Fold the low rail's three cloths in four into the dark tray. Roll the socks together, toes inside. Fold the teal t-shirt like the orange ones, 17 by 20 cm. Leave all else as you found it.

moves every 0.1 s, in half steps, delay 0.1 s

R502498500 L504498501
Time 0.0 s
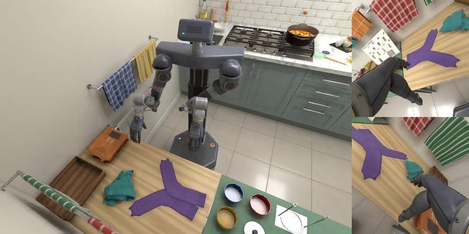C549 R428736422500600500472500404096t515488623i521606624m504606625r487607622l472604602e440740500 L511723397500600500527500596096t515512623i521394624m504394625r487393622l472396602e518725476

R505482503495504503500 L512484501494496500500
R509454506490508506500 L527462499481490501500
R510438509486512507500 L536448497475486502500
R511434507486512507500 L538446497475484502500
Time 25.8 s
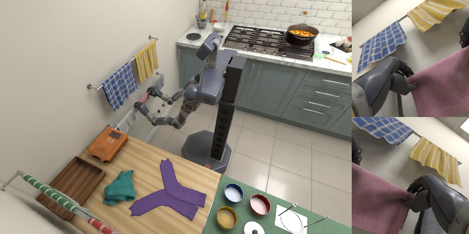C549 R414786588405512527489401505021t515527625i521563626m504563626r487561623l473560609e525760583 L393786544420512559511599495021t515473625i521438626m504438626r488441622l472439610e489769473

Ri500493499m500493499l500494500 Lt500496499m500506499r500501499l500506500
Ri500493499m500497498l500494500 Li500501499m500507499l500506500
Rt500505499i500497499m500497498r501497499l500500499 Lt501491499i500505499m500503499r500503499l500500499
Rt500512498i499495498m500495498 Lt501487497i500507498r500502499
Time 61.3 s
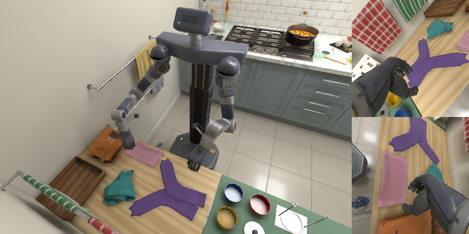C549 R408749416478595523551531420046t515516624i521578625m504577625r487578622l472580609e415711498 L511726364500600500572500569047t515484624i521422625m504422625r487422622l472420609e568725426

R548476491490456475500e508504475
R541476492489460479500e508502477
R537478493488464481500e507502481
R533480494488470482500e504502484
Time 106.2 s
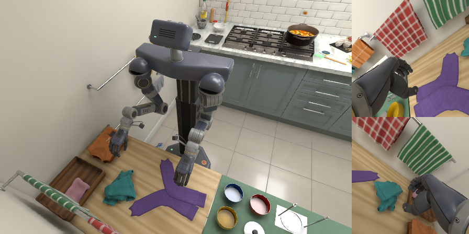C549 R408726386486595472458469415043t515518624i521576625m504576625r487577622l473579609e459729477 L493726345486595472542531585044t515482624i521424625m504424625r487423622l473421609e536729440

B441527500
B441527500
B444525500
B449523500
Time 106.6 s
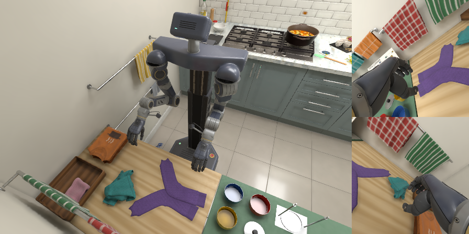C549 R431726404486595472458469415043t515518624i521576625m504576625r487577622l473579609e482729496 L516726363486595472542531585044t515482624i521424625m504424625r487423622l473421609e558729458

B454521501
B461518501
B469514500
B478510500
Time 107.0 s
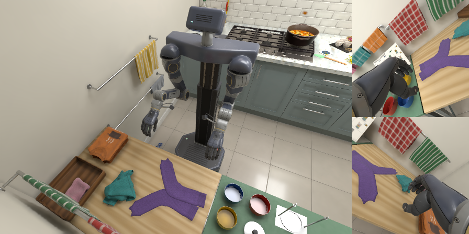C549 R449726419486595472459468415043t515518624i521576625m504576625r487577622l473579609e499729510 L534726378486595472542531585044t515482624i521424625m504424625r487423622l473421609e576729472

B488506500
B496501499
B499499495
B498497489
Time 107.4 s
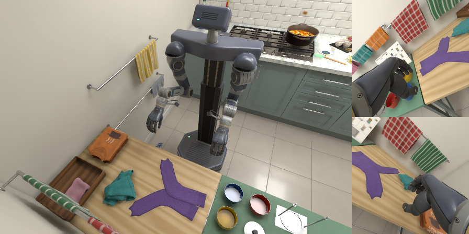C549 R454726424486595472458468415043t515518624i521576625m504576625r487577622l473579609e505729515 L540726383486595472542531585044t515482624i521424625m504424625r487423622l473421609e581729477

B496496482
B494495475
B492494469
B490493463
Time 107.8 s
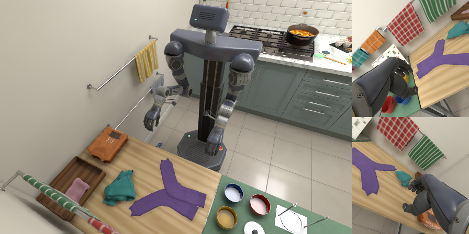C549 R449726430485595473454469417043t515518624i521576625m504576625r487577622l473579609e505729519 L532726384485595473546531583044t515482624i521424625m504424625r487423622l473421609e579729477

B489492457
B488491451
B487490446
B485489442
